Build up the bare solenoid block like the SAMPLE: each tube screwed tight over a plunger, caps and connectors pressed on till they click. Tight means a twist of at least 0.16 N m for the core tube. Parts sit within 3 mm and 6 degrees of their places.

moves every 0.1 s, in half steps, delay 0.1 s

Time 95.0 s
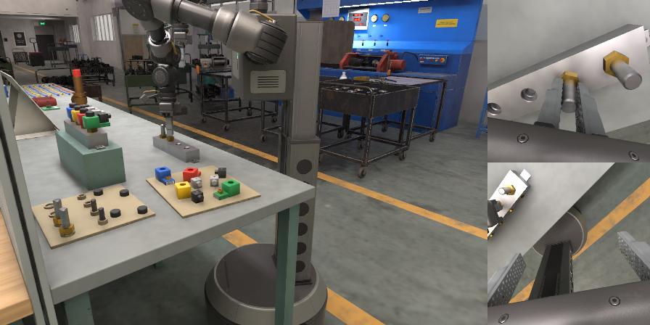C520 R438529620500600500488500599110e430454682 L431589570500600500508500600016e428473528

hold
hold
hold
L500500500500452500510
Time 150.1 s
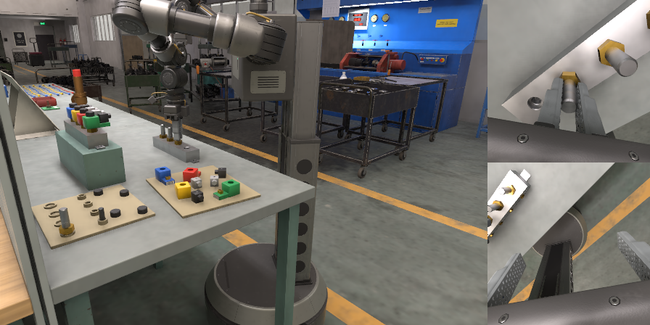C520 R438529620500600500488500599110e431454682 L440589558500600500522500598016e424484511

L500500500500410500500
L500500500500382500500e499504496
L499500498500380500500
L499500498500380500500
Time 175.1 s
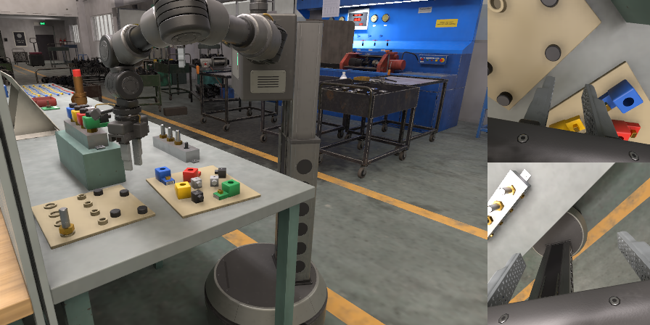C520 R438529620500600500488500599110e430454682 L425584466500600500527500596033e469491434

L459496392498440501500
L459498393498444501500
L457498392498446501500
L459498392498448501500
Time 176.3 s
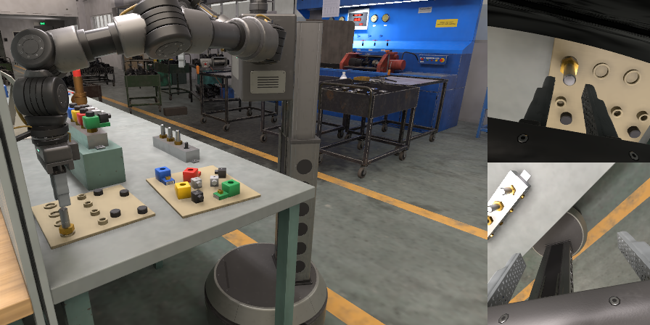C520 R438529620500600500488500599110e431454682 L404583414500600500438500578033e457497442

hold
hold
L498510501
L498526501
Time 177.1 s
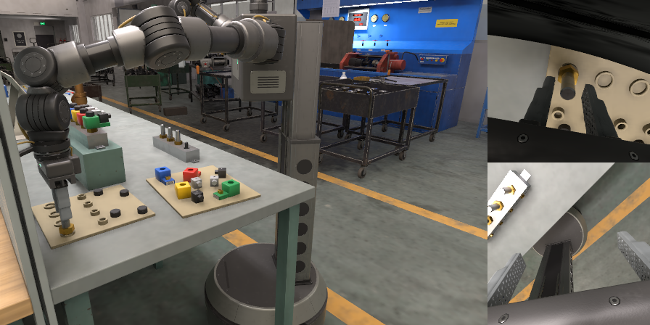C520 R438529620500600500488500599110e431454682 L404592414500600500438500578033e456502442

L500516500
hold
hold
L500498500500500500467
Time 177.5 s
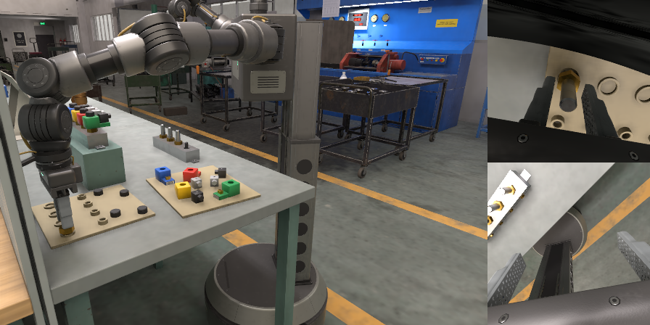C520 R438529620500600500488500599110e431454682 L404595414500600500438500578033e455505443

hold
hold
hold
hold
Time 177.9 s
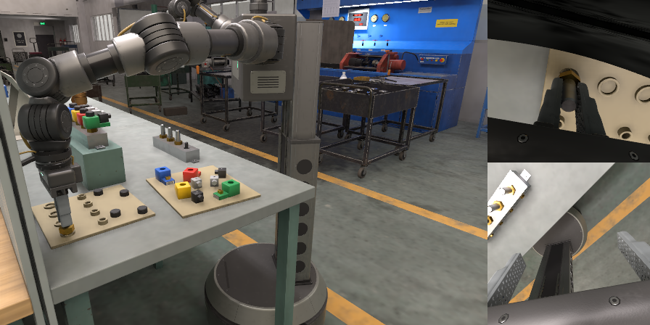C520 R438529620500600500488500599110e431454682 L404595414500600500438500578016e455505443

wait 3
L501486502
L502472506500502500500
L509466522500514500500
L517468543500528500500
L531476572500536500500e551462466
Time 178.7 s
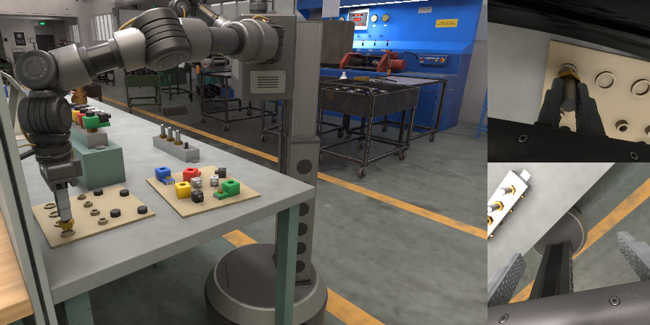C520 R437529620500600500488500599110e431454682 L405591417500600500443500582016e460500439

L539484597502538499500e557468464
L545490611502538499500e547478472
L544490616502538499500e539488478
L544488616502538499500e523488488
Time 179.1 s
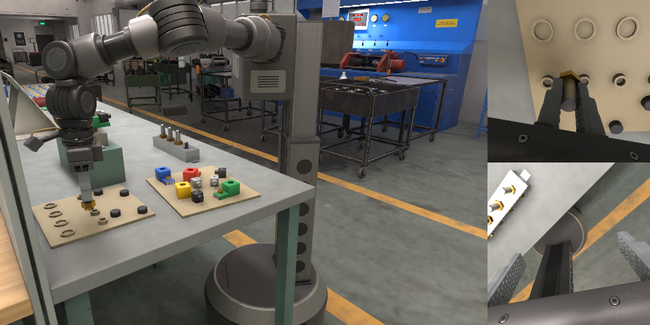C520 R438529620500600500488500599110e430454682 L411588432500600500462500593016e468496434

L544490614502538499500e511492496
L544490616502538499500e501490502
L544490616502536499500
L545490618501536497500
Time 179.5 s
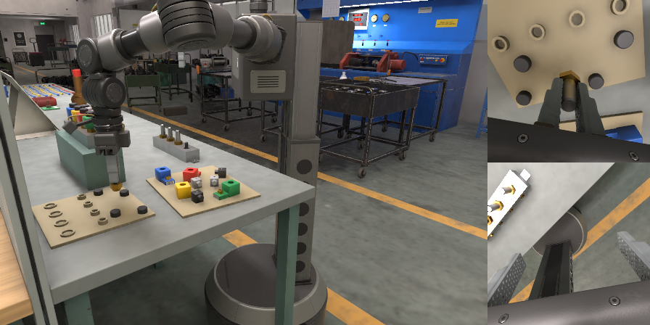C520 R438529620500600500488500599110e430454682 L420586455499600500487500599016e472494432

L543490617501538497500
L541490617501538497500
L539490618502538499500e445484539
L540490620500538500500e435480548
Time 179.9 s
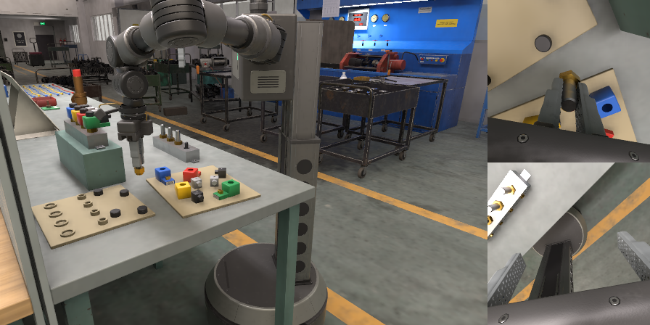C520 R438529620500600500488500599110e430454682 L428584477500600500513500599016e466492436

L541490617500538500500e426482562
L539490618501538497500e420486575
L538490621501542497500e415484588
L537492619501548497500e415486599
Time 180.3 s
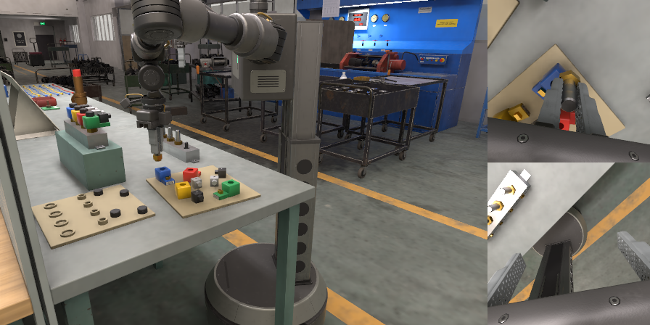C520 R438529620500600500488500599110e430454682 L437582503500600500541501591016e448488452

L535490620502552499500e418472617
L535488620502554499500e425462629
L534488618500552500500e433466643
L530490613500546500500e445480636
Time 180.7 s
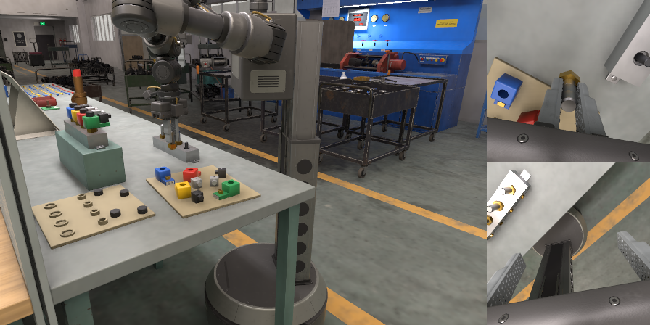C520 R438529620500600500488500599110e430454682 L443580523500600500567500575016e436484470

L528494603500536500500e457490625
L521498578502522499500
L515500552502510499500
L508500525
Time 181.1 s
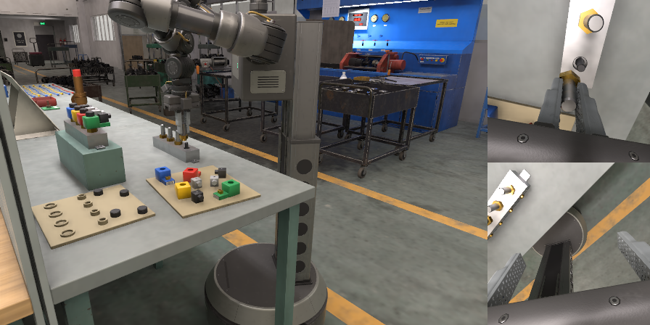C520 R438529621500600500488500599110e431454682 L448579543500600500583501555016e427481494

L503500507
L500498500500500500500
hold
hold
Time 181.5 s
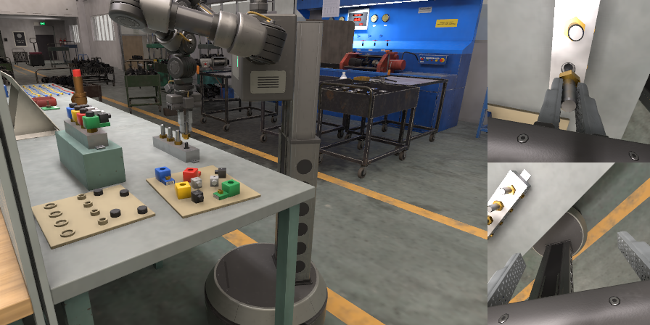C520 R438529620500600500488500599110e431454682 L449579546500600500584500554016e426481498

L500508500
L499516498
L499520498
L499518498
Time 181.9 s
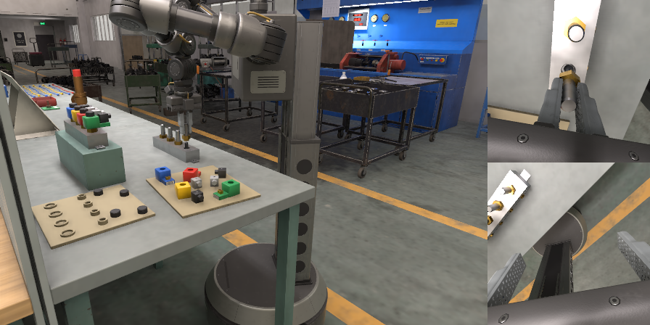C520 R438529620500600500488500599110e431454682 L449581546500600500584500554016e426483498

L500520500
L502522499
L502522499
L500518500
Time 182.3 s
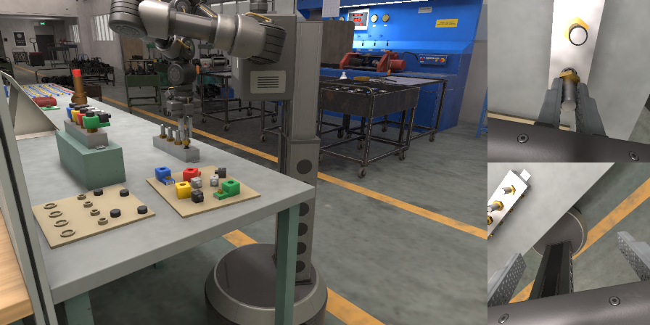C520 R438529620500600500488500599110e431454682 L449585546500600500584500554016e425487499

L500512500
L500510500500508500500
L500506500500544500500
L500504500500586500500
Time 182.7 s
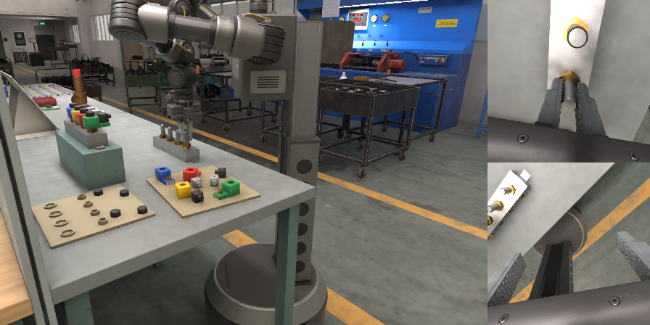C520 R438529620500600500488500599110e431454682 L449587546500600500589500545016e424490499

L500504500500612500500e499506503
L500504500500620500500
L500504500500618500500
L500504500500620500500
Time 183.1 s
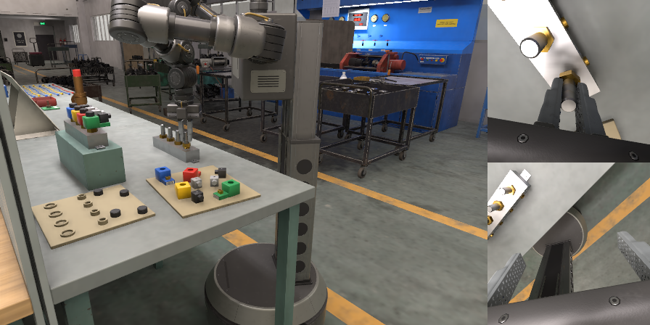C520 R438529620500600500488500599110e430454682 L449587546500600500598500480016e424491499

L500504500500620500500e499508498
L500504500500620500500
L500504500500618500500
L500504500500618500500e498506501
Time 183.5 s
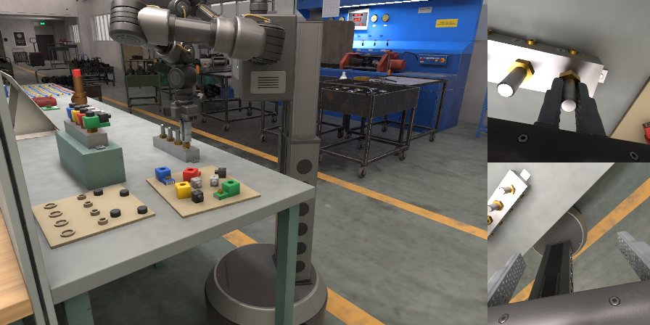C520 R438529620500600500488500599110e431454682 L449587546500600500554500416016e424492498

L500504500500620500500
L500504500500620500500e500486511
L500504500500620500500e500482506
L500504500500620500500
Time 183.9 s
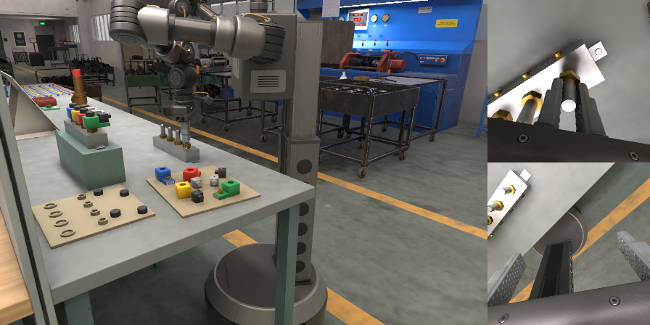C520 R438529620500600500488500599110e430454682 L449587546500600500477500403016e424492498

L500504500500620500500
L500504500500620500500e497506499
L500504500500620500500
L500504500500620500500
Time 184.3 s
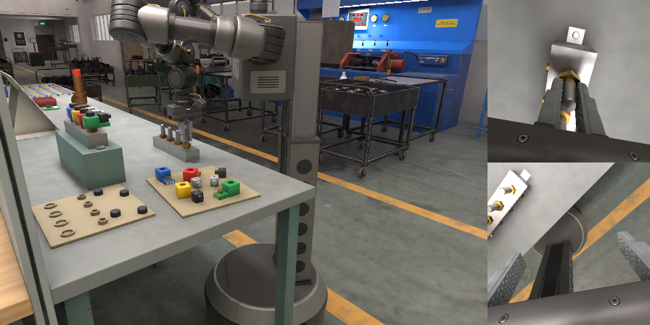C520 R438529620500600500488500599110e431454682 L449588546500600500414500449016e424491499

L500504500500620500500
L500504500500618500500e499510496
L500504500500618500500
L500504500500620500500e499506498
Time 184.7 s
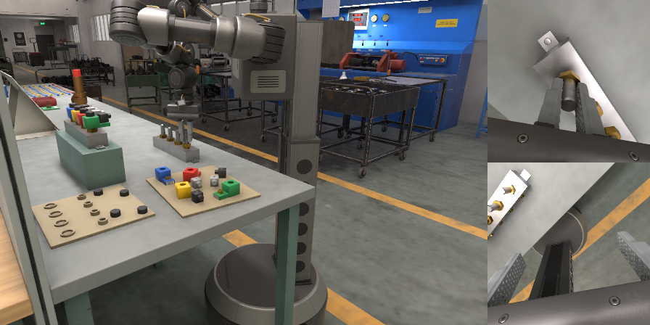C520 R438529620500600500488500599110e430454682 L449588546500600500406500535016e424492498

L500504500500622500500
L500504500500620500500e500500504
L500504500500620500500e500484506
L500504500500618500500e501482508
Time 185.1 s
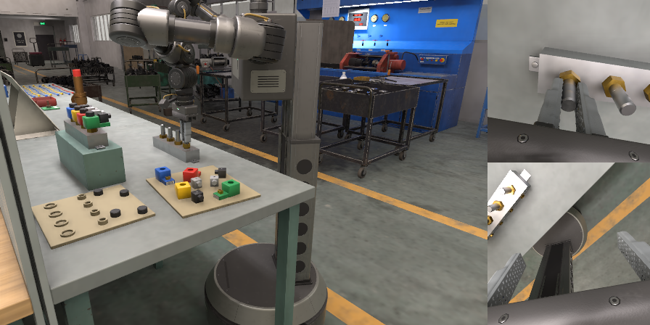C520 R438529620500600500488500599110e430454682 L449588546500600500461500592016e424491499

L500504500500620500500
L500504500500612500500
L500504500500576500500
hold
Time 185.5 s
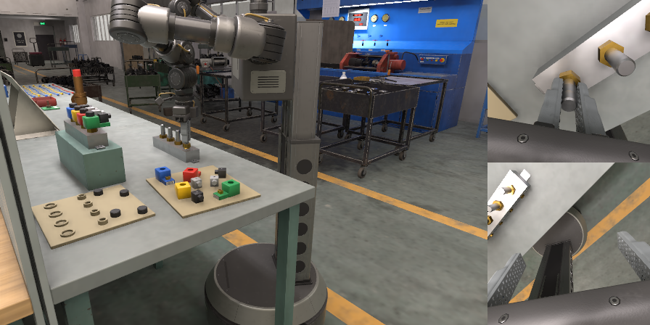C520 R438529620500600500488500599110e431454682 L449588546500600500529500596016e424491499

L500504500500508500500
hold
hold
L500500500
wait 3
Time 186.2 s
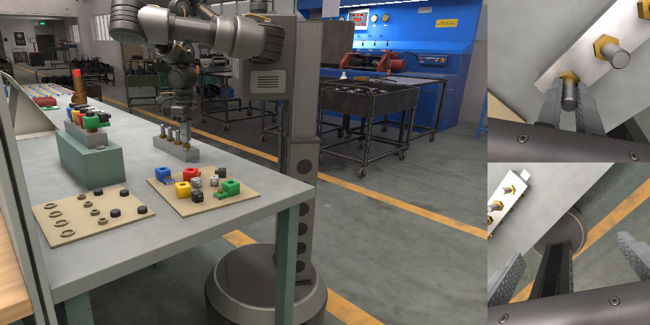C520 R438529620500600500488500599110e430454682 L449588546500600500533500594016e424491498

hold
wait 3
L500502500500454500510
L500504500500408500500
L500504500500380500500
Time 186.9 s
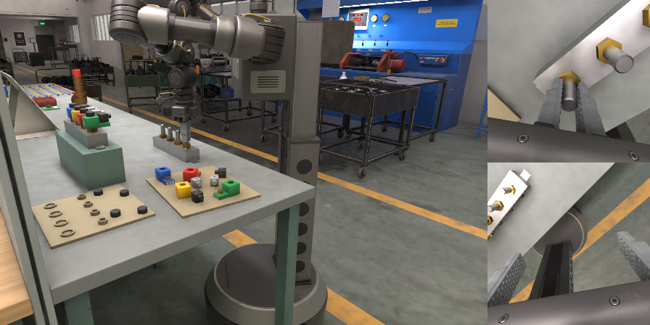C520 R438529620500600500488500599110e431454682 L449588546500600500515500599016e424491499

L500504500500376500500e500494504
L500500500500376500500
L500500500500376500500
L502500499500378500500
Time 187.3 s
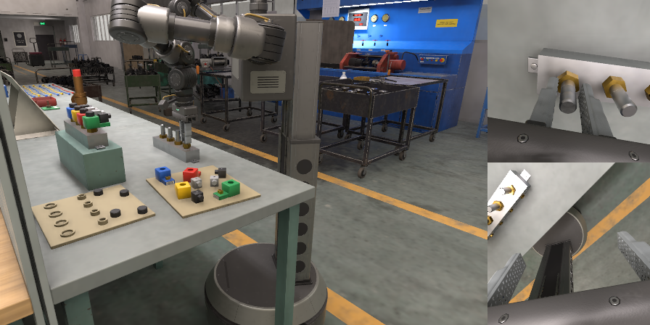C520 R438529620500600500488500599110e431454682 L449588546500600500429500571026e424491499

L502500499500376500500e500492500
L499500498500378500500
L500500500500376500500
L500500500500376500500e500490506
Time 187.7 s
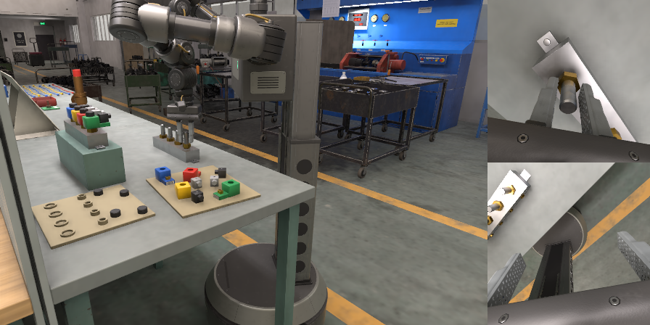C520 R438529620500600500488500599110e431454682 L449588546500600500400500506026e424490500

L500500500500376500500
L500498500500376500500
L503500501500376500500
L500500500500378500500e502492506
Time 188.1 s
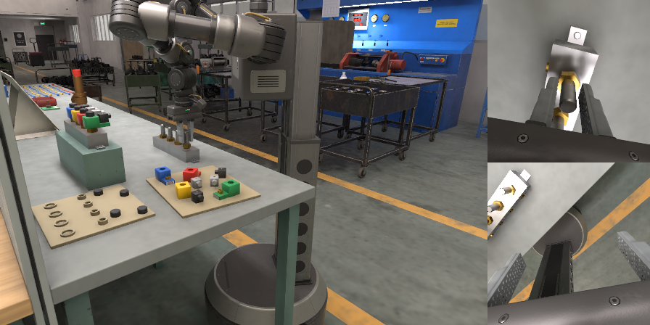C520 R438529620500600500488500599110e430454682 L449588546500600500430500429026e424488500

L500500500500378500500
L500498500500376500500
L502498499500378500500
L500500500500378500500e501492508
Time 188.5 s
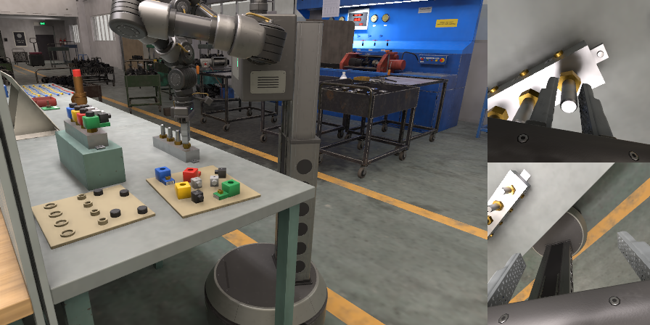C520 R438529620500600500488500599110e431454682 L449588546500600500505500400026e424487501

L500502500500376500500
L500500500500376500500
L500500500500376500500
L500500500500376500500e501490504
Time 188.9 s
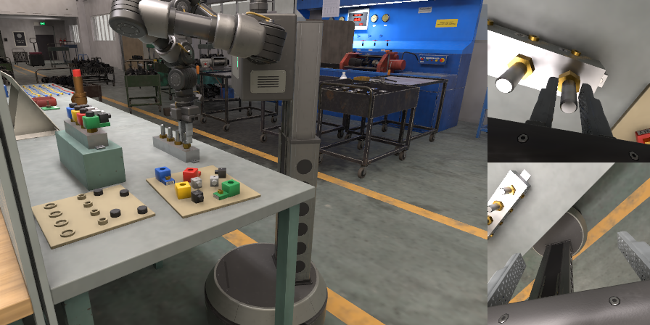C520 R438529620500600500488500599110e430454682 L449588546500600500577500436026e424486501

L500500500500392500474
L500500500500470500500
L500498500500556500500
L500500500500610500500
